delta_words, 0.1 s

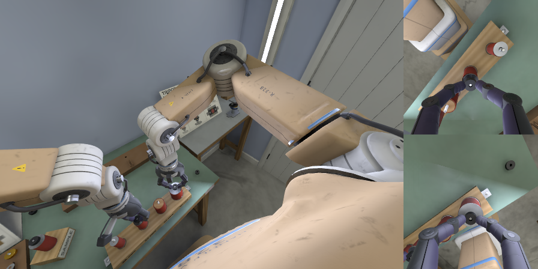R -104 503 242, 0 100 0, 99 0 12, 16, tips 0 -17 146, 0 16 146. L -214 505 132, 0 100 0, -100 0 3, 16, tips 0 16 146, 0 -16 146. Base. Camera 610, 0 69 73, 100 0 0

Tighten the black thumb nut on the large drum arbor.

R right 0 cw 27 close 15t500508497i500488496 L near 1 cw 26 close 15t500491496i500512495 B500500500
